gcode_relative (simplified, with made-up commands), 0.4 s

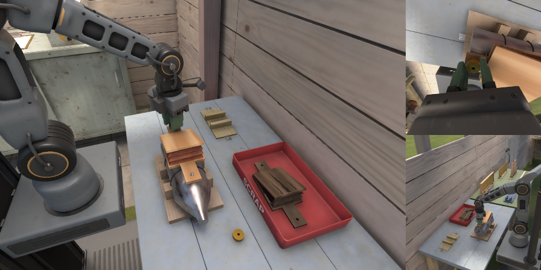R 375 50 165, 0 0 -100, 40 -92 0, 27. Camera 290 -488 564, 24 73 -64, 95 -32 -1

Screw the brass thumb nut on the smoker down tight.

G91 G1 X-0.3 Y-0.3 Z0.0 A0.1 B0.4 C-2.1 S41.8
